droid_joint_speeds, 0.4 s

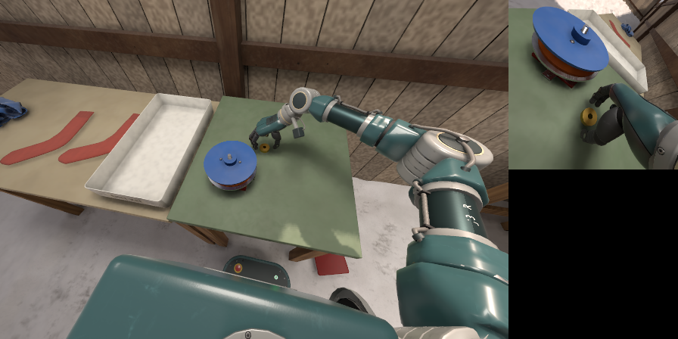R joints 78 26 -91 81 108 -56 -52, 541 56 871, 1 0 -100, -12 99 0, 57, tips 15 11 124, 24 82 125, 7 83 126, -10 40 66, -22 39 60. Torso joints 676. Base. Camera 121 12 1382, 51 11 -85, 20 -98 0

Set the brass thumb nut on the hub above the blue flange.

[-0.06, -0.03, 0.00, -0.06, -0.02, 0.02, -0.05, 0.80, 0.000, 0.026, 0.000, 0.000, -0.022, 0.000, 0.000, -0.017, -0.001, 0.000, 0.000, 0.000, 0.000, 0.000, 0.000, 0.000, 0.000, 0.000, 0.000]
